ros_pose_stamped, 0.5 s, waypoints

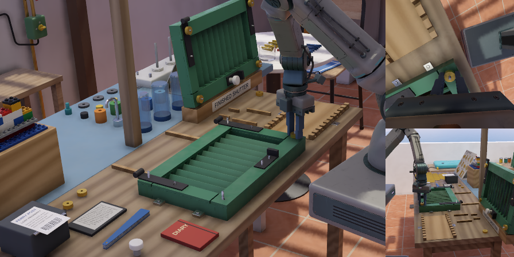R 419 -77 841, 0 1 -100, -98 21 0, 24. Base. Camera -575 1304 1608, 65 -64 -40, -72 -69 -6
pose: {position: {x: 0.4193, y: -0.0770, z: 0.8410}, orientation: {x: -0.628, y: 0.778, z: 0.003, w: 0.001}}
gripper: {position: 0.0242}
base: {forward: 0.0000, left: 0.0000, turn_left: 0.000}

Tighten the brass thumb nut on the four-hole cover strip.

pose: {position: {x: 0.4184, y: -0.0771, z: 0.8399}, orientation: {x: -0.336, y: 0.942, z: 0.001, w: -0.002}}
gripper: {position: 0.0000}
